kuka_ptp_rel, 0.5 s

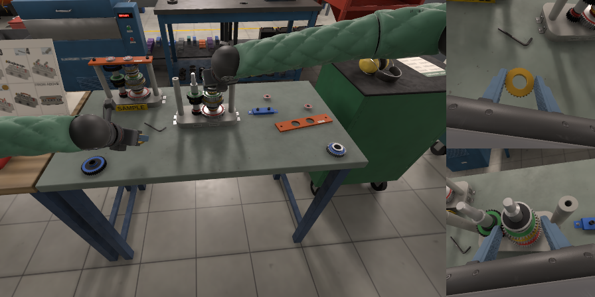R joints 102 35 -110 110 -132 60 82, 858 -47 168, 69 12 -71, 17 -99 0, 66. L joints 97 62 -115 131 -146 51 73, 703 229 80, 67 -23 -71, -32 -95 0, 47. Torso joints 636. Base. Head -6 45. Camera 144 -5 576, 69 -7 -72, -10 -100 0

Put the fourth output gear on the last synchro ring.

R: PTP_REL {A1 0.89, A2 11.51, A3 -2.58, A4 9.39, A5 -3.40, A6 -2.64, A7 -2.90}
R: GRIP(55.2)
L: PTP_REL {A1 2.98, A2 -8.71, A3 3.29, A4 -4.00, A5 6.61, A6 4.83, A7 3.06}
L: GRIP(36.8)
SET_base({forward 0.0, left 0.0, turn_left 0.05})
